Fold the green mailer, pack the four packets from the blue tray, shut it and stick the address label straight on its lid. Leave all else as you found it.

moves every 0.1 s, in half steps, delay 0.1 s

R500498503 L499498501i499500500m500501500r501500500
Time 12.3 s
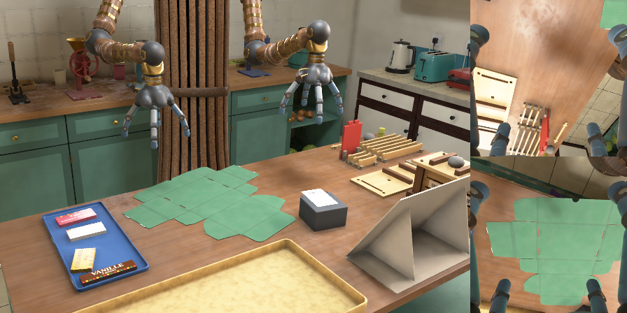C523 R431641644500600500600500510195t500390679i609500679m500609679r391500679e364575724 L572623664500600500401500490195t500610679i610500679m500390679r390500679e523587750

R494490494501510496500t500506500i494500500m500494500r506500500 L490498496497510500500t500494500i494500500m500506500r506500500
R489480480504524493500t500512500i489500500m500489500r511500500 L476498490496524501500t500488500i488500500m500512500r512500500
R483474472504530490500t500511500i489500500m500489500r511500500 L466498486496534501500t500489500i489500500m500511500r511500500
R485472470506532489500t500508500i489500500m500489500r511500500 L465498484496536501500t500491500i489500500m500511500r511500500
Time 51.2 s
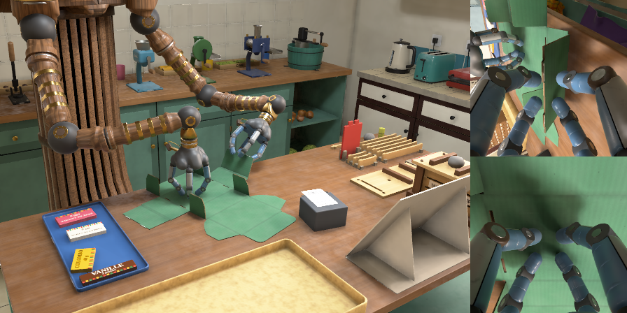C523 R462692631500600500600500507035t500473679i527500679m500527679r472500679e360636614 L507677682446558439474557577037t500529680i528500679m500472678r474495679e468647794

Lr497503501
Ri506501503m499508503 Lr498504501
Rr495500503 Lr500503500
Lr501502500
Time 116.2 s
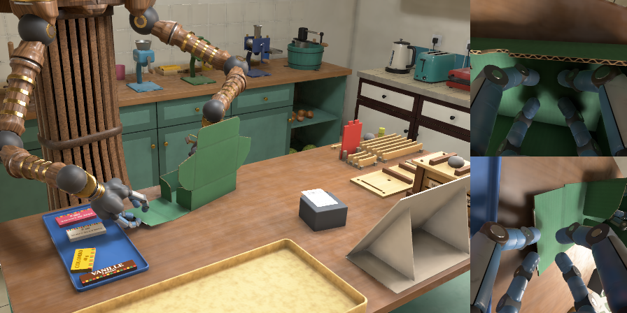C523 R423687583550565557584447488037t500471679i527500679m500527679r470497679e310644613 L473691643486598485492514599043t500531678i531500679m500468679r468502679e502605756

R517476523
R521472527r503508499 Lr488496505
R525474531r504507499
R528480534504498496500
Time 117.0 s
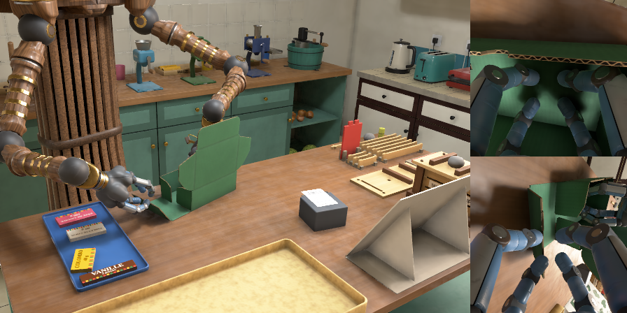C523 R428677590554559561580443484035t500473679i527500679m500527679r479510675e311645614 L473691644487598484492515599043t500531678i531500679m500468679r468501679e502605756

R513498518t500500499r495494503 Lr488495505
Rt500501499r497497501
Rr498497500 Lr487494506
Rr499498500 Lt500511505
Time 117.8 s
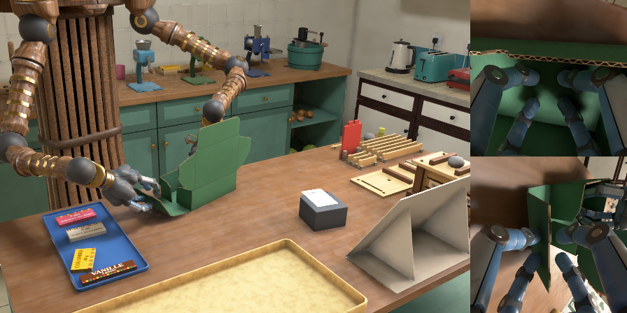C523 R431677593554558561580442484036t500472679i527500679m500528679r470500680e313647616 L473691644487598484492515599043t500531678i531500679m500468679r468501679e502605756

R472486466497500503500t500488499i510500500m500510500r492500499
R490476490497500503500t500490499
R518476521t500498500i503500500
R538488544500500500500t500499501i499500500m500499500
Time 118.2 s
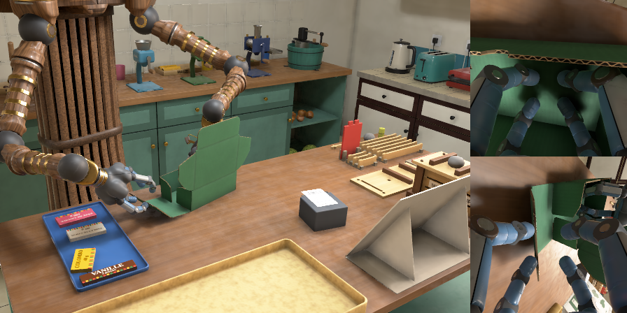C523 R427673590553559560581443485059t500459678i537500679m500537679r462499679e311645614 L473691644487598484492515599043t500531678i531500679m500468679r468501679e502605756

R548502554503498497500t500505499i491500497m500491497r508501497e520512511 Lr487492505
R549508555506498494500t500507498i489500496m500488496r511501496e521514513
R548512554507500493500t500504499i494500498m500494498r507501498e523518520
R547518558506500494500t500499501i507500502m500507502r495501502e524520524 Lr486492505
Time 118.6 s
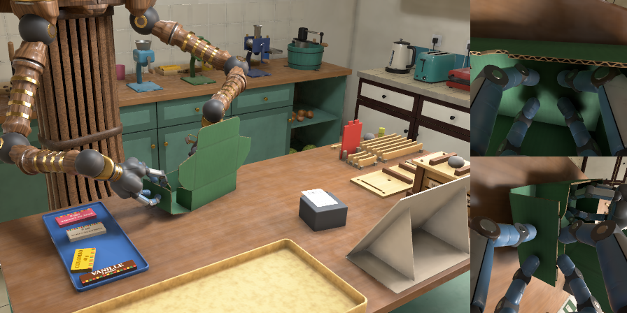C523 R437673600554557562579442484046t500464677i530501676m501530677r467499676e315647616 L473691644487598484491515599043t500531678i531500679m500468679r468501679e502605756

R549520561506500494500i510498503m499510503r493502503e525518523 Lt500511504
R549516558t500497502i507500502m500508502r494500502
R544510552m500503501
R535504541
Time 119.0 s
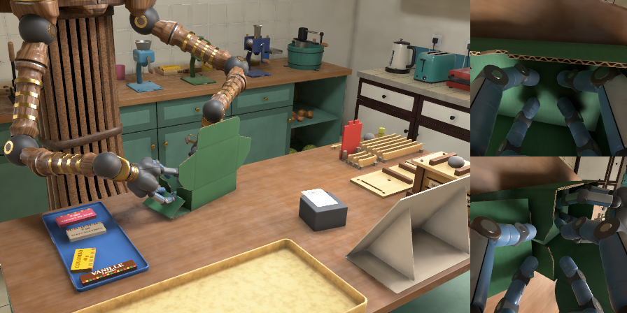C523 R448677613556553564578440482056t500462679i538500679m500538679r462500679e319651621 L473691644487598484491515599043t500530678i531500679m500468679r468501679e502605756

R514500517500500500500 Lt500512504r486492505
R479496476499500501500 Lr486491505
R452492443496500504500
R441488432493500507500t500501500e472478469
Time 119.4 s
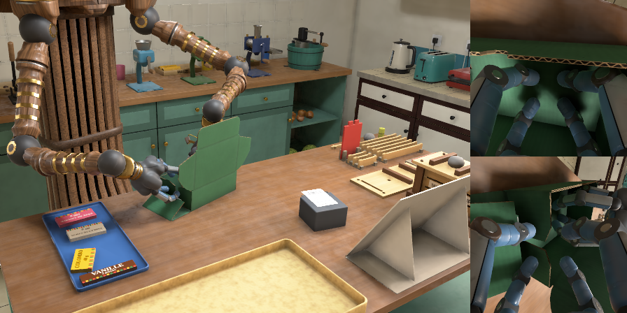C523 R448676613555554563578440483054t500465678i538500679m500538679r463501678e321652622 L473691644487598484491515598042t500530678i531500679m500468679r468499678e502605756

R437494428490500510500t500494501r498499501e469472463
R434504419487500513500t500488504r496495502 Lr485497506
R434516416486500511500t500481507r494495503 Lt500515506r484498506
R441530423489498508500t500476510r491489504 Lr484499506
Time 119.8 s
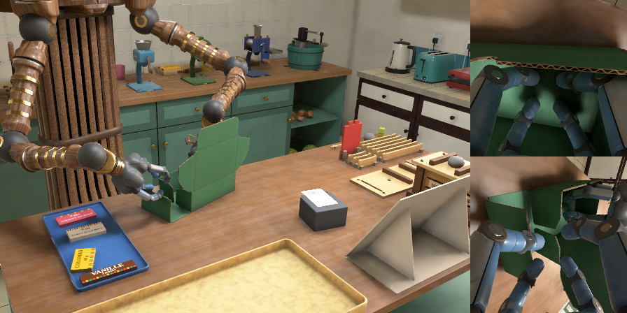C523 R432671596552563558582445486041t500478671i538500679m500538679r469507676e313646615 L472692644486598483492516598041t500529677i531500679m500468679r469493678e502606756

R449538438493496507500t500473510r490489504 Lt500515506r484500506
R456540450494498506500t500486504r493493502e483486486 Lr484501506
R465542465494500506500r499500500e486490491 Lt500514506r483502506
R482544484499500501500t500500501r502503499e499500501 Lr483502506
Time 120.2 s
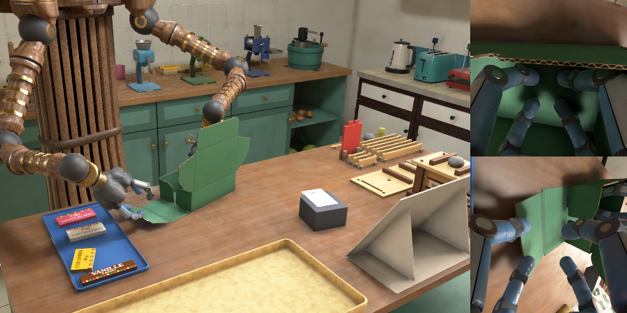C523 R423680584549567556584448489066t500452681i538500679m500538679r459496680e310644612 L472691643486598484492515599043t500531677i531500679m500468679r469495678e502606756

R497536500t500504499r503503499e506504506 Lr483503506
R504518504t500506498 Lr483504506
Rt500507498 Lt500513506r483505506
R501500504t500507499r501501500 Lr483506506
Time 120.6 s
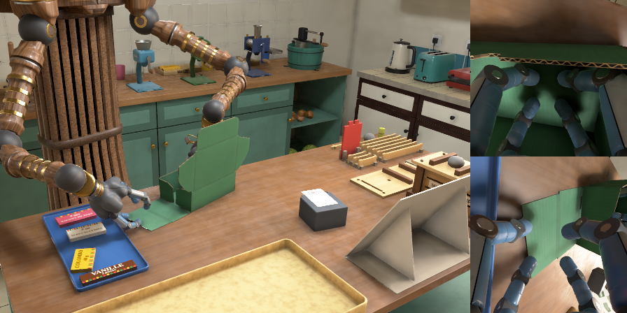C523 R422686583549567556584448489062t500456680i538500679m500538679r461499679e310644613 L472691643486598484492515599043t500531678i531500679m500468679r469495679e502605756

Rt500505499 Lr483507506
Rt500504499 Lr483508505
Rt500501499 Lr483508505
Lr483509505
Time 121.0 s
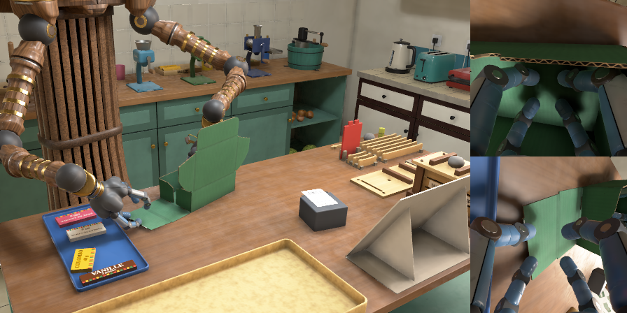C523 R422686584549567556584448489056t500463679i538500679m500538679r462500679e310644613 L472691643486598484492515599043t500531679i531500679m500468679r468496679e502605756

Lt500512505r483510505
R503498500496500501500t500503500i497500500m500496499r504500499 Lr484510505
R506496494487498510500t500509500i492500500m500494499r506500499 Lr484511505
R506496489479496518500t500506500i491500500m500494500r505500500 Lr484511504
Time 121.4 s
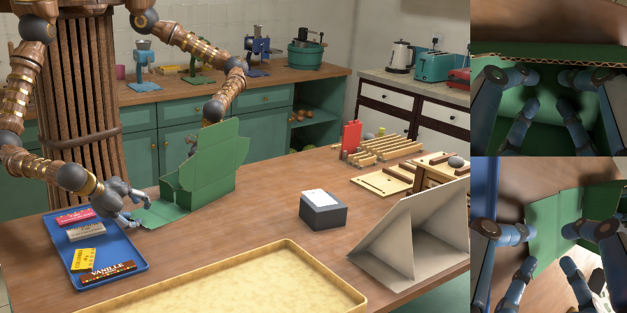C523 R422686583548569554585448490052t500464679i536500679m500536679r464500679e310644613 L472691643486598484492515599044t500532679i531500679m500468679r467497679e502605756

R503502489474496523500t500504500i495500500m500495500r504500500
R501510493474500523500t500503500i496500500m500496500r504500500 Lt500511504r485511504
R504518499474500523500t500500501i499500500m500498500r502500500 Lr486511504
R507520501476500518500t500506497i490500496m500490496r509500496
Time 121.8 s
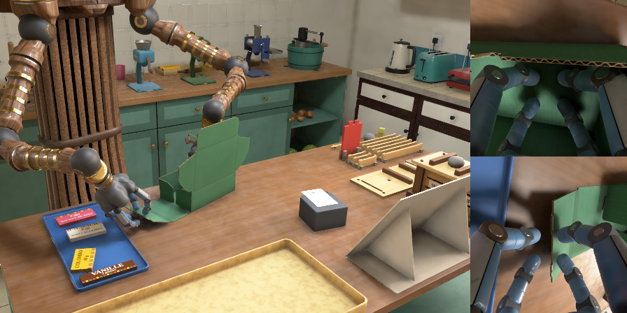C523 R422688580535584541593462500039t500471679i529500679m500530679r469500679e311640608 L472691643486598484492515599044t500532679i531500679m500468679r466499679e502605756

R504510501486500511500t500507497i488500495m500489495r511500495 Lt500510504
R501502501t500504498i493500497m500494497r506500497 Lr487510504
Rt500501500i497500499m500498500r502500500
Rt500501500i498500499m500498500r502500500 Lt500509504r488511504
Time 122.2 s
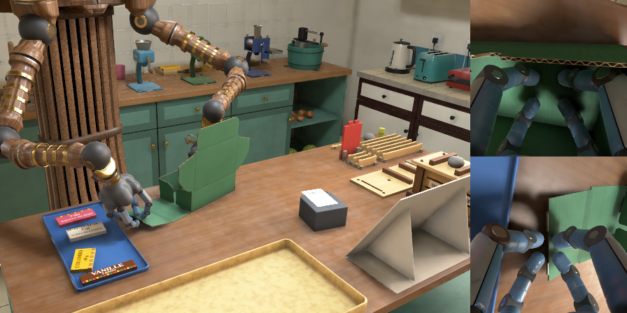C523 R423690580528590534595469503025t500477676i520500675m500521675r478500675e312638606 L472691643486598484492515599044t500532679i531500679m500468679r466500679e502605755

Rt500503499i497500499m500497499r503500499
Rt500496502i509500504m500506503r494500503
R501500504i511500505r493500504 Lr489511504
hold
Rt500498501i503500501 Lt500508503r490511504
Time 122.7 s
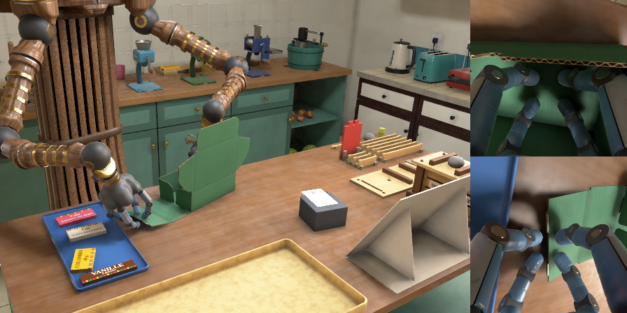C523 R423690580528590534595469503033t500473678i528500679m500526678r473500678e312638607 L472691643486598484492515599044t500532679i531500679m500468679r466500679e502605756

R501500501
hold
Ri499500500m500501501 Lr491511504
Rt500499500i500499500m500502501r499500500
R503500508503500497500t500493500i506500500m500509501r493500500e499498499 Lt500507504
R507502516509500492500t500490500i509500500m500513500r490500500 Lr492511504
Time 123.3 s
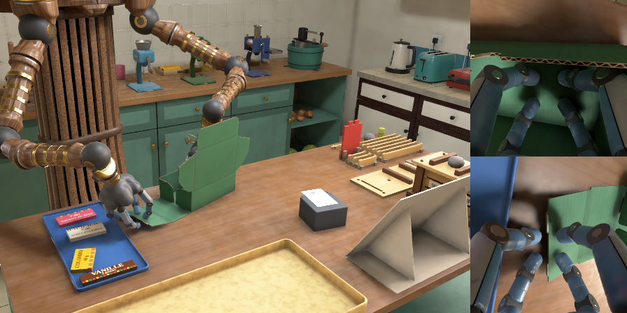C523 R423690580529590534595469503037t500472679i528500679m500528679r472500679e312638607 L472691643486598484492516598044t500532678i531500679m500468679r467500679e502605756

R508500517516500487500m500509500
R511496517518500484500t500492501i505500500m500504500 Lt500507503
R511492514521500482500t500494502r497500501
R508486511524500479500t500495502r499500500 Lr493511503
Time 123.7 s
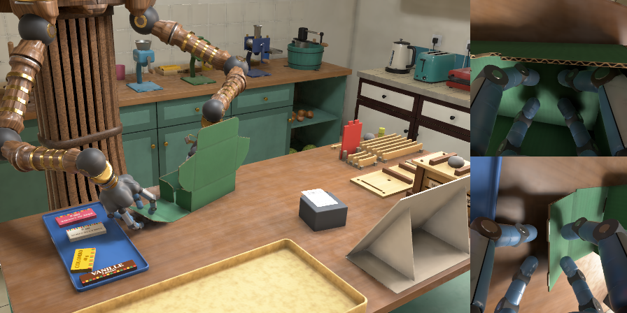C523 R425689584537582544591459499055t500463678i537500679m500538679r463500679e312640609 L472691643486598484492515598044t500532679i531500679m500468679r467500680e502605756

R506478509524500479500 Lt500506503
R506472506524500479500t500501500
R511466511523500480500t500502499
R518460518518500484500 Lt500506502r494511503
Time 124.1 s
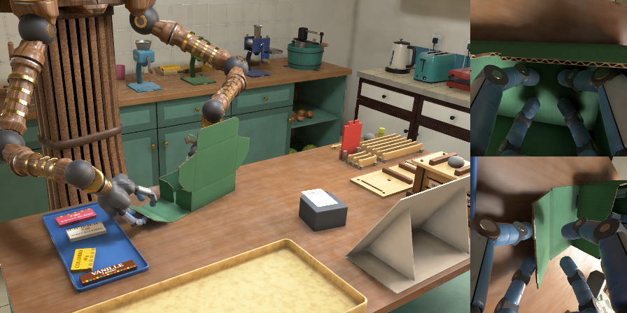C523 R427684586548566558584447490058t500460679i538500679m500538679r462500679e313643612 L472691643486598484492515598044t500532679i531500679m500468679r467500680e502605756

R524456527514500489500e508502500
R528458534510500493500e508502500
R530458538e510502501 Lr494511503
R530458538503500497500e511500500
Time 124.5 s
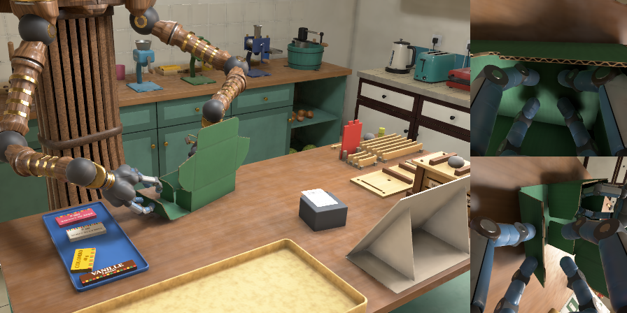C523 R432674592553557563580442485057t500462679i538500679m500538679r462500679e314644613 L473691643487598483492516598044t500532678i531500679m500468679r468500679e502605756

R530456535
R528456534
R528458534 Lr493511502
R532464538503500497500
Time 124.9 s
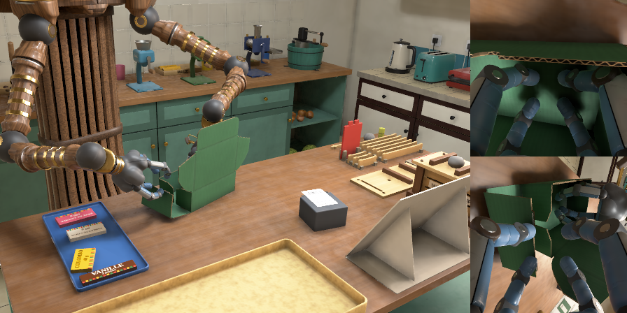C523 R439664600553556563580441485057t500462679i538500679m500538679r462500679e317644613 L473691643487598483492516598044t500531678i531500679m500468679r468500679e502605756

R534470543 Lt500506503
R535474544
R537478545499500501500e518496493 Lr492510503
R538486547497500503500e520494492
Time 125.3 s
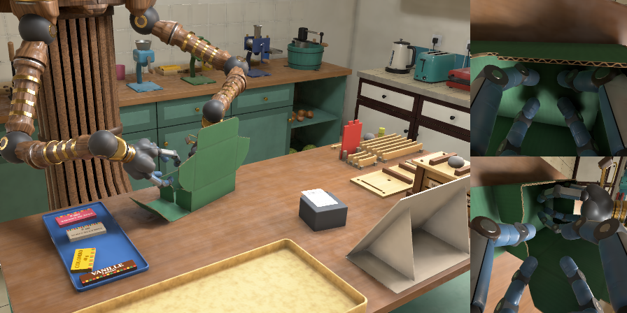C523 R446658608554555564579441484057t500462679i538500679m500538679r462500679e320645613 L473691643486598484492515599043t500530678i531500679m500468679r469501678e502605756

R541492547497500503500 Lt500507504r492509504
R539496548494500503500
R539502548491500506500 Lr491508504
R539508548489500508500
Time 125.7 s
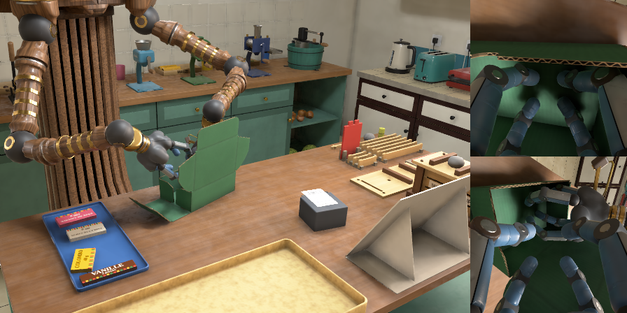C523 R454657618552559562581443487057t500462679i538500679m500538679r462500679e324644612 L473691643486598484492515599042t500530678i531500679m500468679r469502679e502605756

R520484526 Lt500508504
R489442491e497476475 Lr491507504
R462432459503502497500e477476472 Lr490507504
R446452440506500494500e469484480 Lt500509504
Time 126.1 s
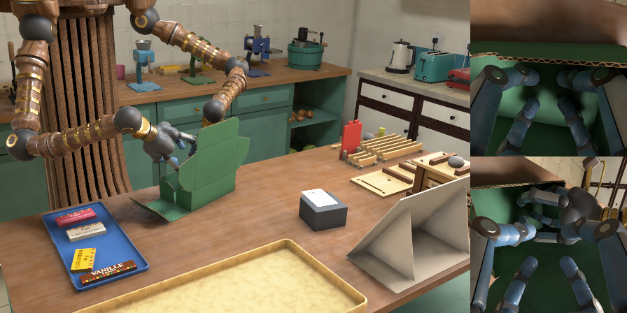C523 R456650621550564559583445489057t500462679i538500679m500538679r462500679e328641609 L473691643486598484492515599042t500530678i531500679m500468679r469502679e502605756

R438476429507500496500e463492489 Lr490506504
R435494423506500497500e465492493
R435506423503498497500e466492494 Lt500510504r489505504
R435512423503498497500e469492494
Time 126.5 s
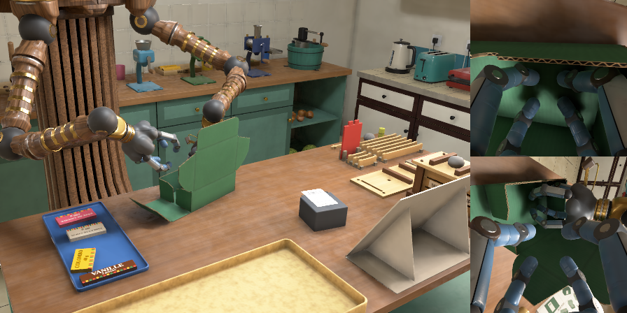C523 R443646605552559561581443486057t500462679i538500679m500538679r462500679e319639607 L473691643486598484492515599042t500530678i531500679m500468679r469502679e502605756

R437524428504500499500e472494494
R439538431504500499500e476496499
R445552436503500497500e482500501 Lr489504504
R451564442503500497500e487500501 Lt500511504r488504504
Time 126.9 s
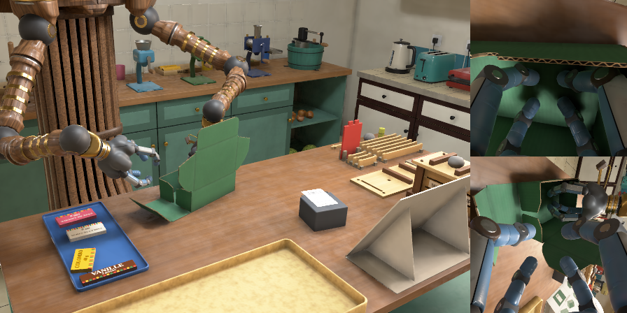C523 R427654587554556563579441484057t500462679i538500679m500538679r462500679e311639607 L473691643486598484492515599042t500530678i531500679m500468679r469502679e502605756

R461576455504500499500
R472588469504500499500 Lr488503504
R490592490504500496500
R510592513504500496500 Lr488502505
